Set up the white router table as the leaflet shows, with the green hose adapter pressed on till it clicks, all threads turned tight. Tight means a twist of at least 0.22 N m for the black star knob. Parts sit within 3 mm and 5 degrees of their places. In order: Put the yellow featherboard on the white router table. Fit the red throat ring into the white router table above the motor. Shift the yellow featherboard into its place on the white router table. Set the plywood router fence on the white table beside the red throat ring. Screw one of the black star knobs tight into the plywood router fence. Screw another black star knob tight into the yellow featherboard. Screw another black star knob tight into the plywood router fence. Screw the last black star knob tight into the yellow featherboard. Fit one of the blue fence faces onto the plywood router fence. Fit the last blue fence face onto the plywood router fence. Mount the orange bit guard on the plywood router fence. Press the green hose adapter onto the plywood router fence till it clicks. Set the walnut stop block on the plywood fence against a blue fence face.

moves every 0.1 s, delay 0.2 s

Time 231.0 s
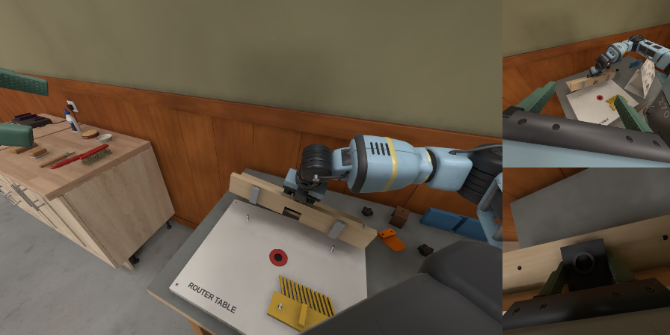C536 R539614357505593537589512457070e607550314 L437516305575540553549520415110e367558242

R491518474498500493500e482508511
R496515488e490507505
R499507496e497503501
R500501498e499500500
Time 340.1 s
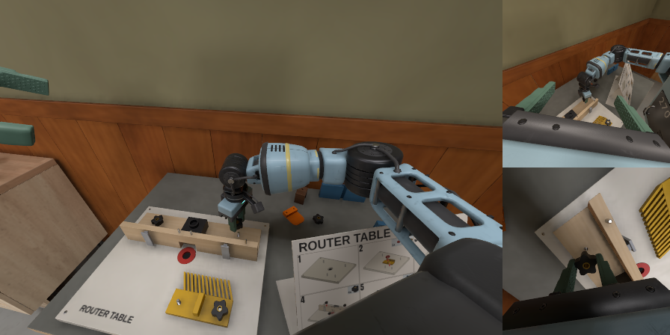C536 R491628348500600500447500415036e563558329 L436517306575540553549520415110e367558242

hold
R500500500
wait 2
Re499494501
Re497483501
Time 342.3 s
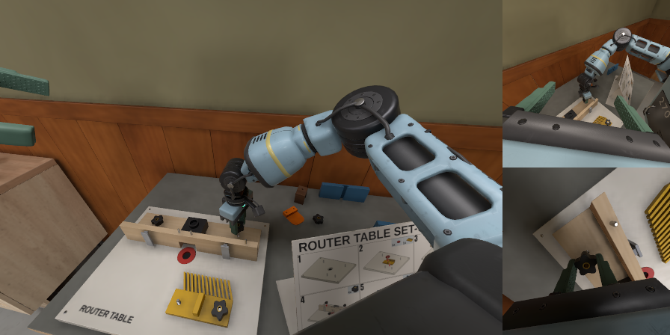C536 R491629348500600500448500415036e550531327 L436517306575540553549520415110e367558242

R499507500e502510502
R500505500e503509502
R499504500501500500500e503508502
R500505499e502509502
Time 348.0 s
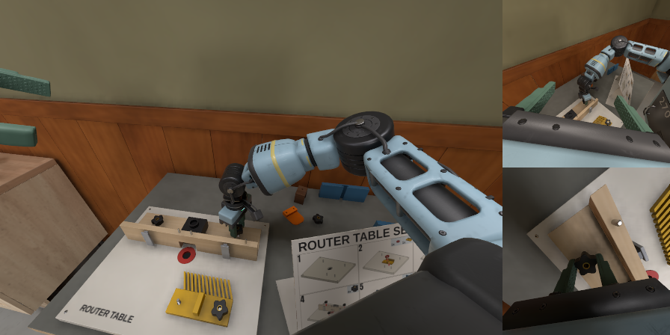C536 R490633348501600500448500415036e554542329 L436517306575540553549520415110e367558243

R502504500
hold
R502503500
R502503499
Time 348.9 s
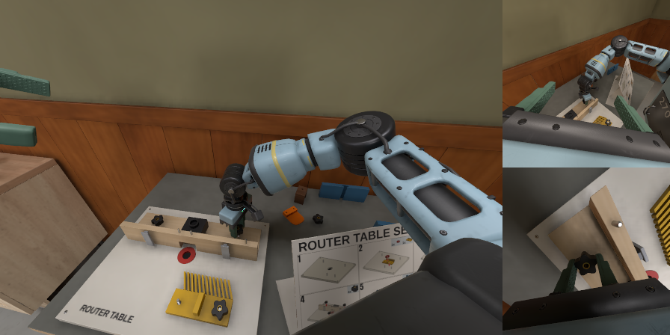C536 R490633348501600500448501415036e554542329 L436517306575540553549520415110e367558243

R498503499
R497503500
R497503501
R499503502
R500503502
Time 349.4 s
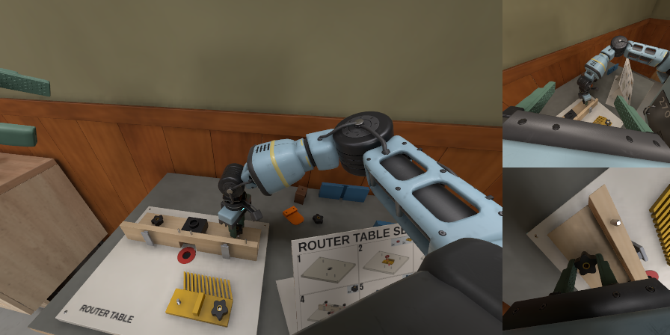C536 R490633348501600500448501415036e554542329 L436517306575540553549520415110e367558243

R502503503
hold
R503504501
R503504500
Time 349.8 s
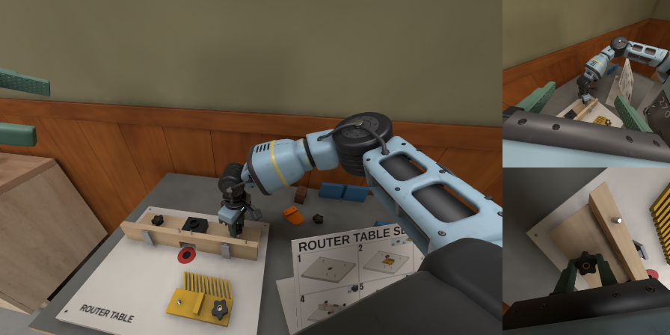C536 R490633349501600500448500415036e554543330 L436517306575539553549520415110e367558243

R504504499
R504504499
R504504498
R503504497
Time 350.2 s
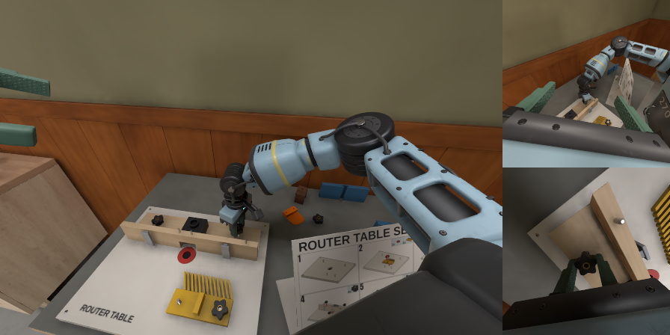C536 R491633349500600500448500415036e555542330 L436517306575539553549520415110e367558243

R501504497
hold
hold
R501501500500500500500
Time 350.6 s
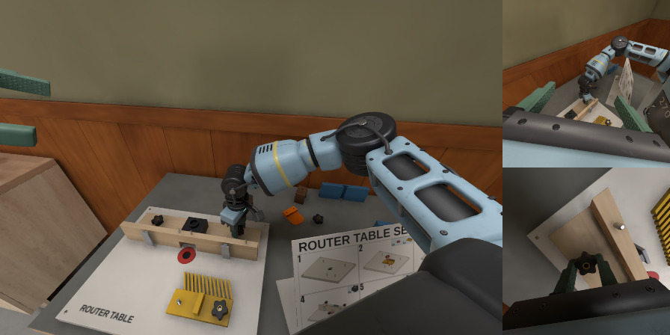C536 R491634348500600500448500415036e555543329 L436517306575540553549520415110e367558242

R501503500
R500505500
R500506500500500500500
R500505500
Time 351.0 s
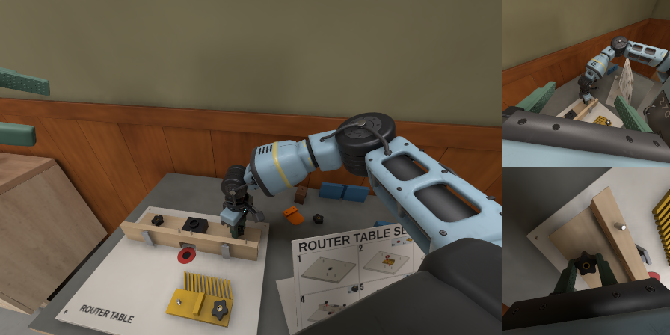C536 R491635348500600500448500415036e555543330 L436517306575539553549520415110e367558243

R500505500
R500505500
R500506500
hold
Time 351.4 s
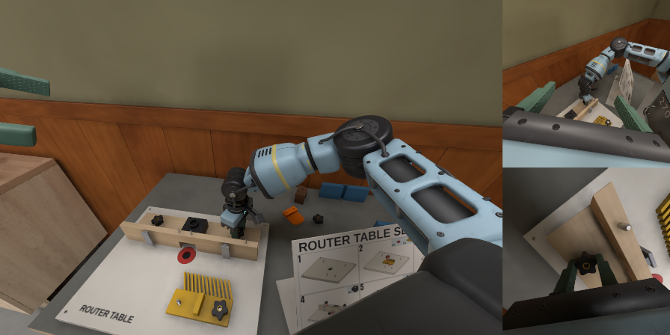C536 R491637348500600500448500415036e555544330 L436517306575539553549520415110e367558243

hold
R500506499499500500500
hold
R501505499
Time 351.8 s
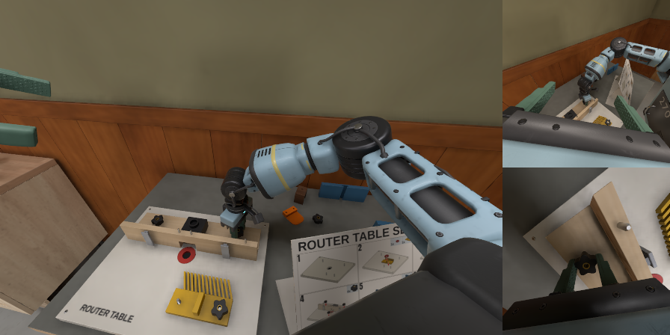C536 R491637349500600500448500415036e555545330 L436517306575540553549520415110e367558243

R501504499
R500500501500500500500 L500500501
hold
hold
L500500500
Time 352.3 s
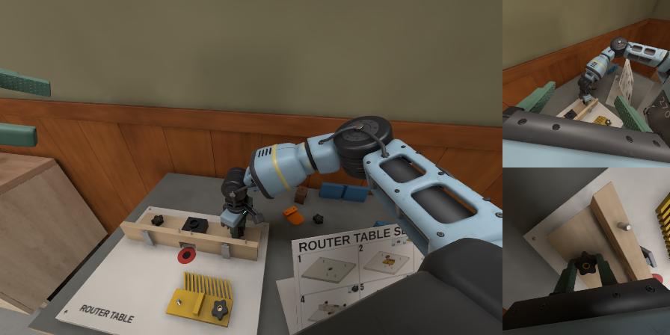C536 R491637348500600500448500415036e555544330 L436517306575540553549520415110e367558243

hold
R500500501500509500508
R500500501500531499500
R500501501500550499500
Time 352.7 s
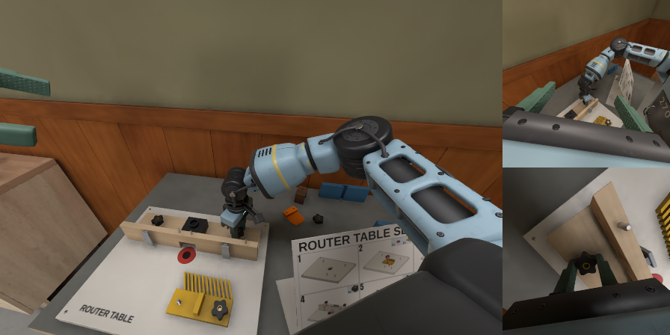C536 R491637348500600500443500418036e555544330 L436517306575539553549520415110e367558243

R500501501500558499500e495494499
R500501501500558500500
R500501501501558500500
R501501501501558499500
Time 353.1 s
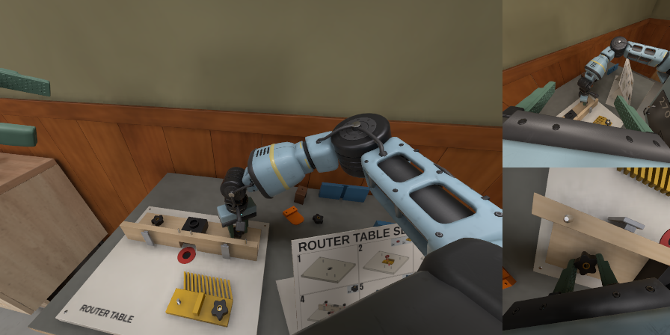C536 R491637348501600500401501483036e553543330 L436517306575539553549520415110e367558243

R501501501500558500500e495493499
R501501501500558500500
R501501501500558499500
R501501501501558500500
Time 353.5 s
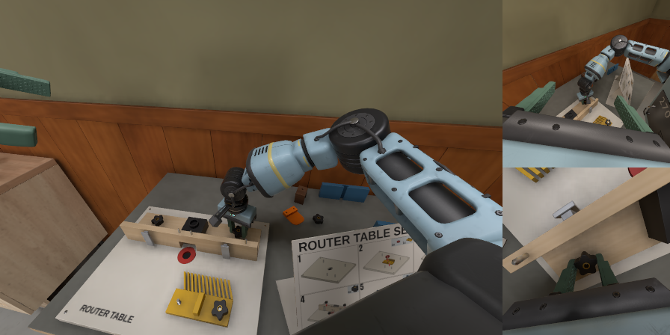C536 R491637348501600500424501565036e552540329 L436517306575539553549520415110e367558243

R502501501501558500500e494492498
R502501501500557499500
R502501501500558499500
R502501501501557500500
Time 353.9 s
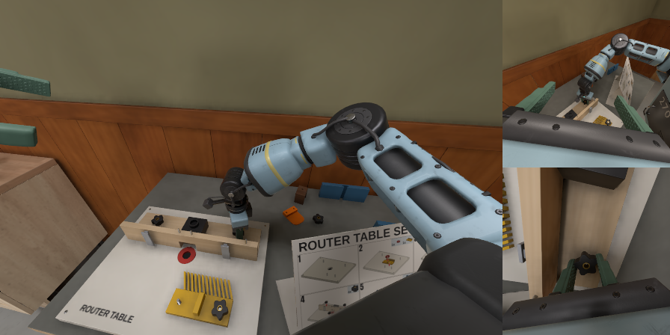C536 R491637349501600500501500600036e549538328 L436517306575539553549520415110e367558243

R502501501501557499500e491489497
R502501501500558499500
R502501501501558499500
R503501501501558499500
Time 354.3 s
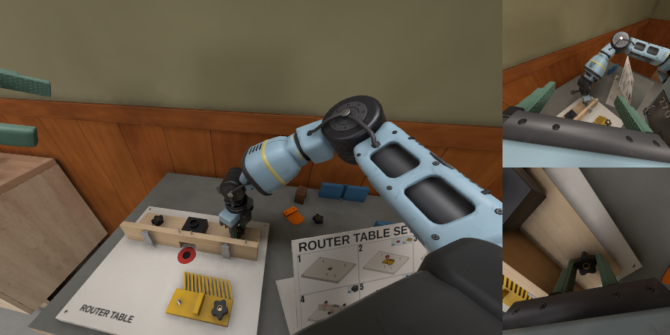C536 R491637348500600500577500564036e546534327 L436517306575540553549520415110e367558243

R503501500500558500500e488489495
R503501501501557499500
R503501501501557499500
R502501501500558499500e492494497
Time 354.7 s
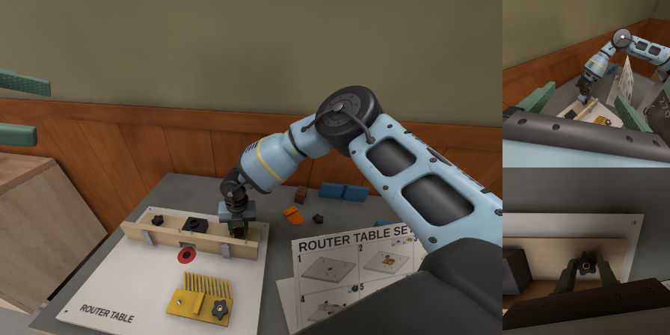C536 R491637349500600500598500483036e542529326 L436517306575539553549520415110e367558243

R502501501500558499500e496498499
R502501501501558499500e499500500
R502501501501557499500e500500500
R502501501501548500500e500500500
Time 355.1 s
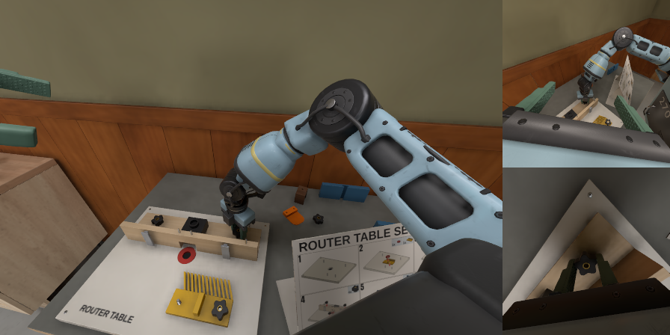C536 R491637348501600500550500413036e540528324 L436517306575539553549520415110e367558243

R502501501500526500500
R502501501500508500500
hold
hold
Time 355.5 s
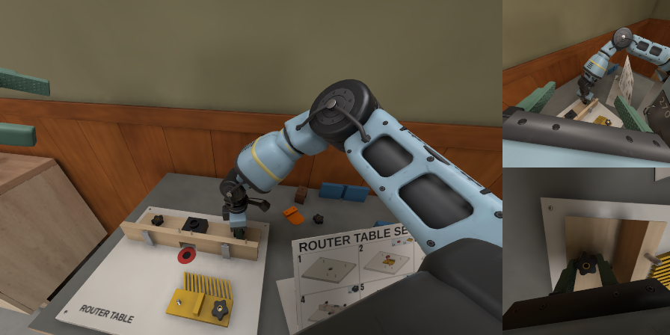C536 R491637348500600500507500400036e540528325 L436517306575539553549520415110e367558243

R500500500500500500500
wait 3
R500501500500475500510e519517508
R500501500500450500500e536535515
R500501500500442500500e535540513
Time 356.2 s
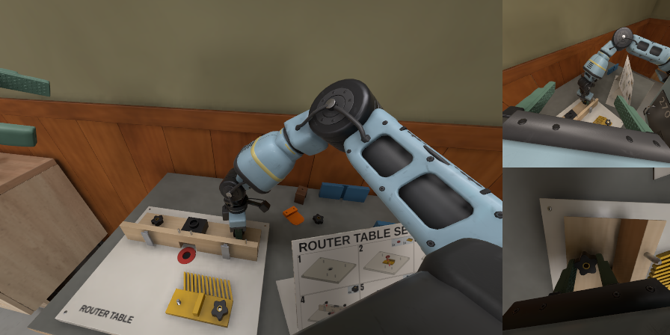C536 R491637348501600500511500401036e543530326 L436517306575539553549520415110e367558242

R501501501500442500500
R499498501500443500500
R499500499500443500500
R500501499500442500500
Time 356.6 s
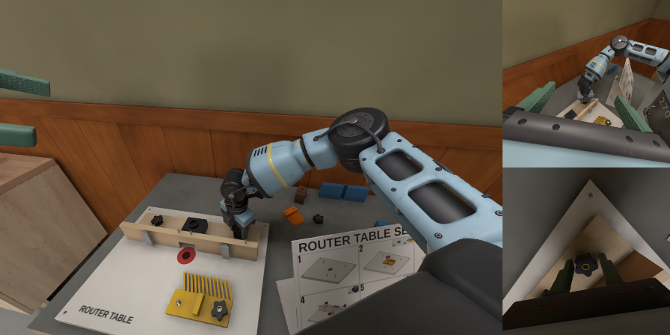C536 R491637348501600500583499444046e552541329 L436517306575540553549520415110e367558242

R500500500499443500500
R500500500499442500500
R500501500500443500500
R500500500500443500500e501502500
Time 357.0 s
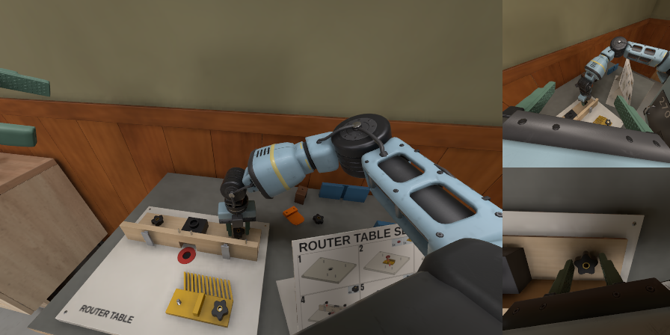C536 R491637348501600500596499527046e554545329 L436517306575540553549520415110e367558242

R499500500500443500500
R499500500500443500500
R500501500500443500500
R500500500500442500500e502502500
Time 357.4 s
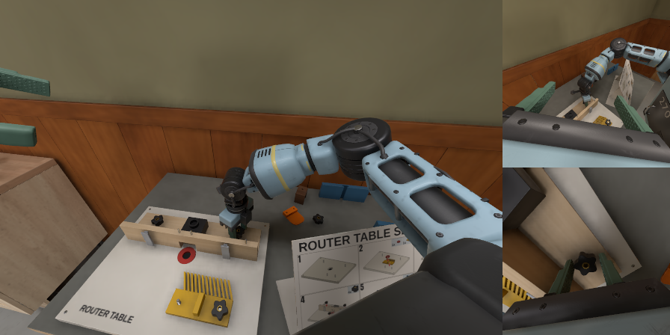C536 R491637349501600500542499591046e555546330 L436517306575539553549520415110e367558243

R500499500500442500500
R500500500500443500500
R500501499499443499500
R500500500499443499500e500501500
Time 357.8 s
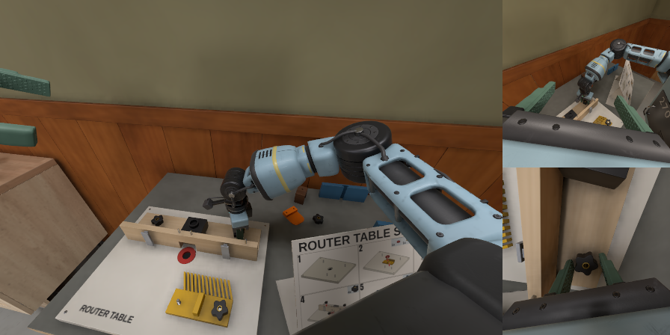C536 R491637349501600501458500591046e556548330 L436517306575540553549520415110e367558243

R500499500500443500500
R500500500500443500500
R500501500500442500500
R500500501500443500500e500500500
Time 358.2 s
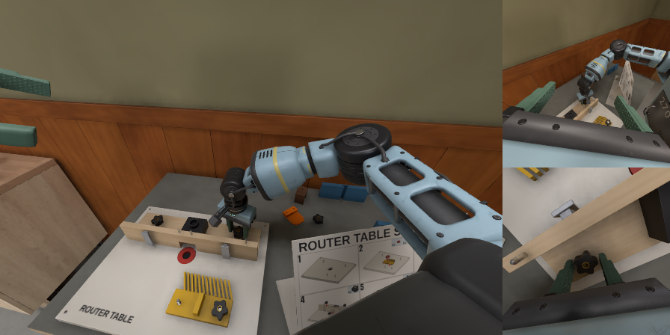C536 R491637348501600500403501526046e557549330 L436517306575540553549520415110e367558242

R500500500499443500500
R500500500500442500500
R500500500500446500500
R500500500500466500500
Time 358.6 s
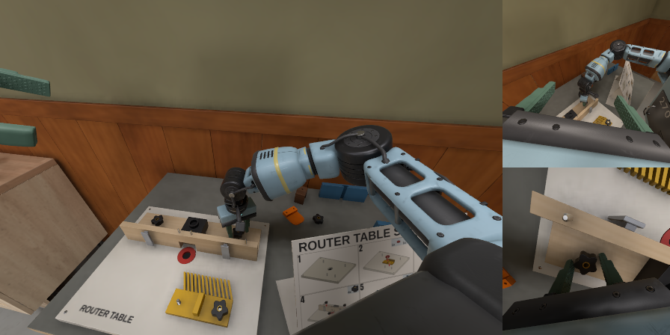C536 R491637348501600500417501444046e557550330 L436517306575540553549520415110e367558242

hold
R500500499500498500500
hold
hold
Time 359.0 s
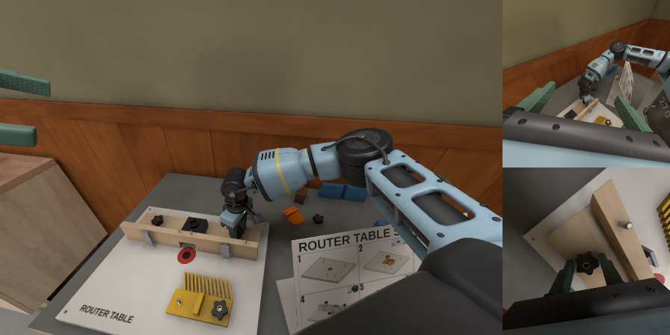C536 R491637348501600500447501415046e558550330 L436517306575540553549520415110e367558242

R500500500500525500488e497496500
R500500500500549500500
R500500500500557500500
R500500500500557500500
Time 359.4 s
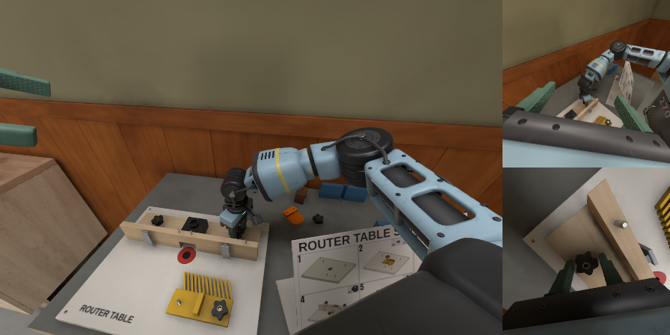C536 R491637348501600500428501431038e557549330 L436517306575540553549520415110e367558242

R500500500500558500500
R500500500500558500495e497496500
R500500500500558500500
R500500500500557500500
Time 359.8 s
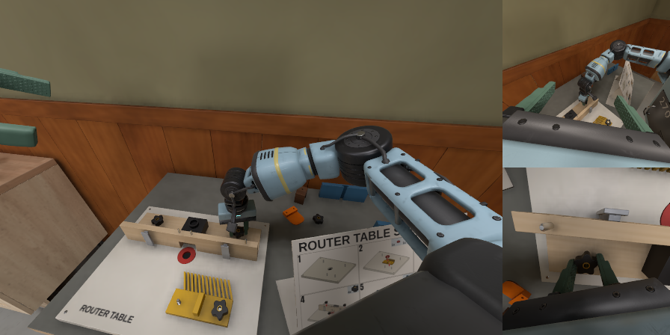C536 R491637348501600500401501510038e556549330 L436517306575540553549520415110e367558242

R500500500500557500500
R500500500500558500500
R500500500500557500500e497495500
R500500500500558500500
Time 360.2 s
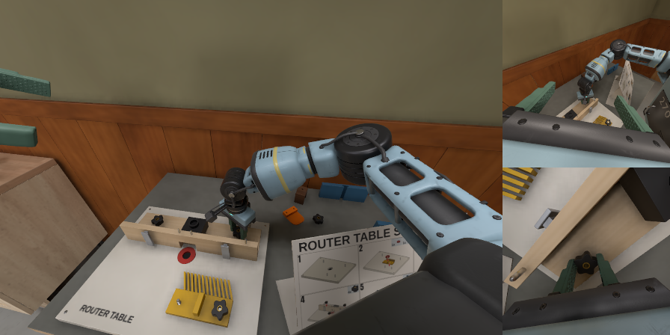C536 R491637348501600500443501582038e556548330 L436517306575540553549520415110e367558242

R500500500501558500500
R500500500501557500500
R500500500500558500500
R500500500500557500500e497495500
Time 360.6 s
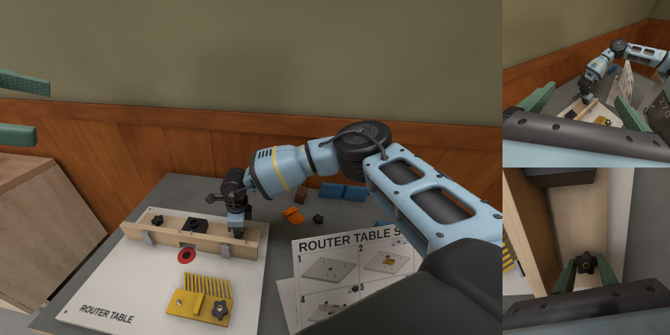C536 R491637348501600500527500596038e555546330 L436517306575540553549520415110e367558242

R500501500501558500500
R500501500501558500500
R501501500500557500500
R501501500500557500500e496494499
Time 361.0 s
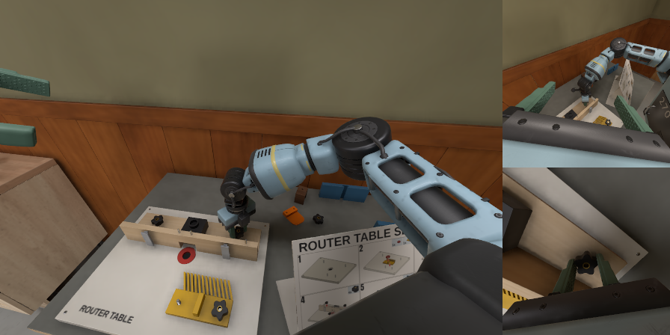C536 R491637348501600500591499542038e554544329 L436517306575540553549520415110e367558242

R501501500500557499500
R501501500500558500500
R501501500500558500500
R501501500500557499500
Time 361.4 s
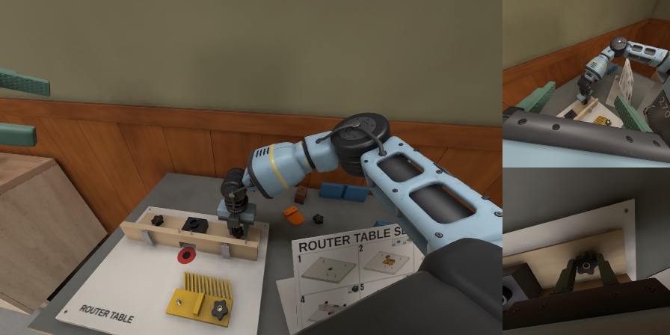C536 R491637348501600500591499458038e553542329 L436517306575539553549520415110e367558243

R501501500500558499500
R501501500500554500500
R501501500500533500500
R501501500500512499500
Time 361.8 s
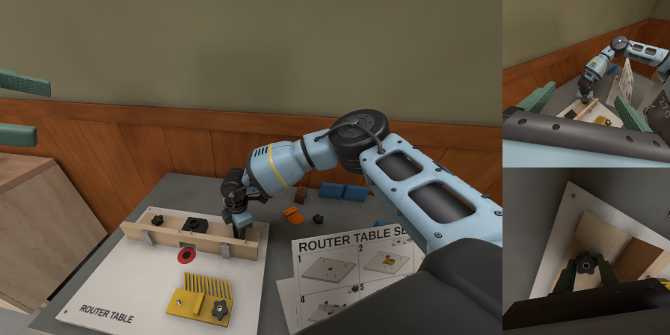C536 R491637348501600500527500404038e552541329 L436517306575540553549520415110e367558243

hold
hold
R501501500500475500510e500500500
R500501500500450500509e506510502
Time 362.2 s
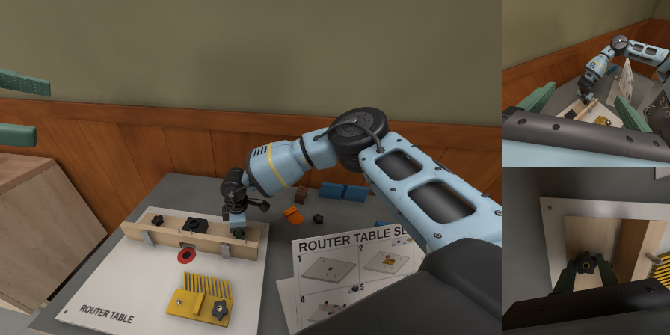C536 R491637348501600500507500400038e551540329 L436517306575540553549520415110e367558242

R500500500500441499500
R500500501500441500500
R499498501500441500500
R500500500500441500500
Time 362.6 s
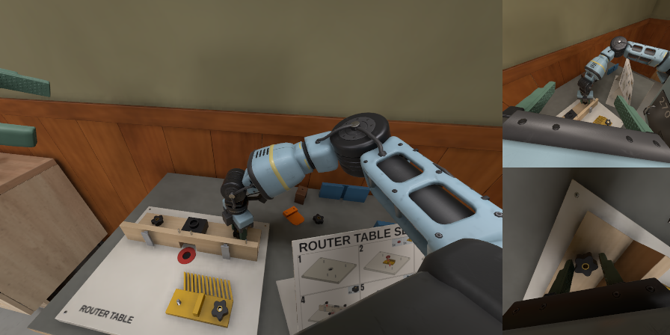C536 R491637348501600500570499429047e554544329 L436517306575540553549520415110e367558242

R500500500500441500500
R500500500500442500500
R499500500500441500500
R500501500500441500500e500502500
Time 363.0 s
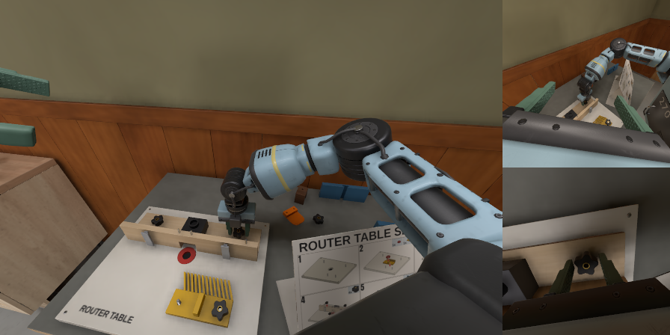C536 R491637348501600500600499509047e555546330 L436517306575540553549520415110e367558242

R500500500500441500500
R500499500500442500500
R500500500500441500500
R500501500500441500500
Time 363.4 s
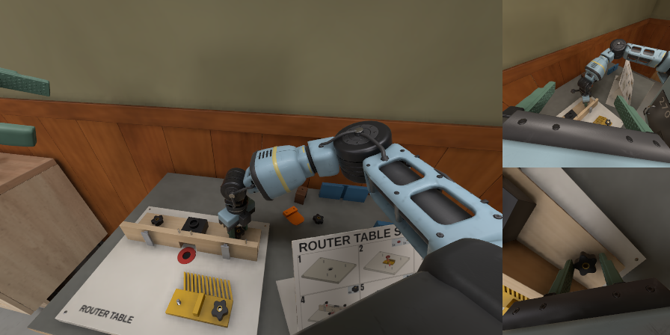C536 R491637348501600500556499583047e556548330 L436517306575539553549520415110e367558242

R500501500500442500500e499501500
R500500500500442499500
R499499500500441499500
R500500499499441500500
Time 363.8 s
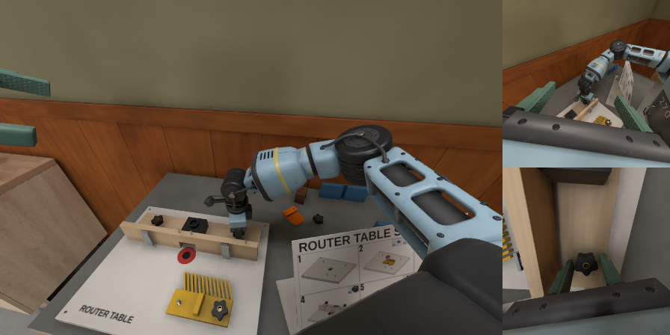C536 R491637348501600501471500596047e556548330 L436517306575540553549520415110e367558242

R501500500499441500500
R500500500500441500500e500500500
R500501500500441500500
R499500500500442500500
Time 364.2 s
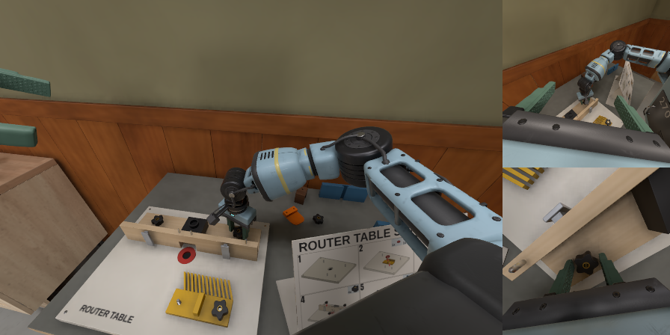C536 R491637348501600500407501537047e557550330 L436517306575540553549520415110e367558242

R500500500500441500500
R500500500500441500500e500500500
R500500500500441500500
R500500500500445500500
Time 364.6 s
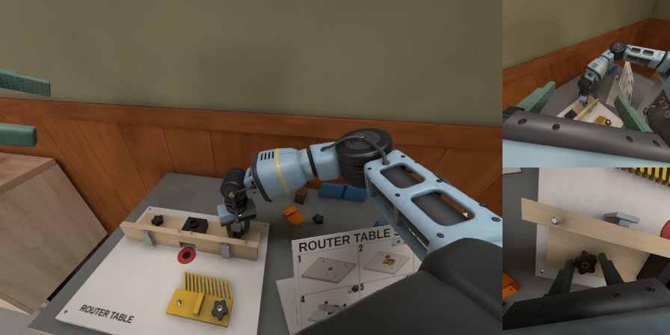C536 R491637348501600500413501451047e557551330 L436517306575540553549520415110e367558242

R500501500500466499500
R500500500500488500500
R500499500500498500500
hold
